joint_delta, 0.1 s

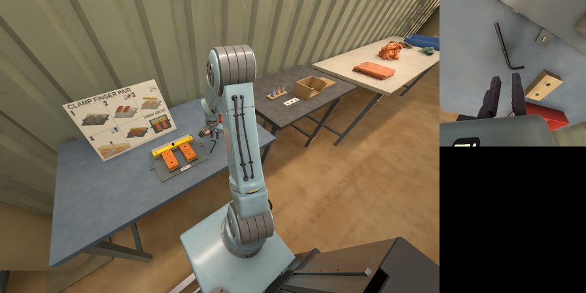R joints 18 31 1 112 -12 44 24, 506 -141 63, -1 0 -100, 79 61 0, 21. Torso joints 502. Base. Camera 5 142 636, 55 -36 -76, -55 -84 0

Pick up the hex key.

R495509500521509466511500
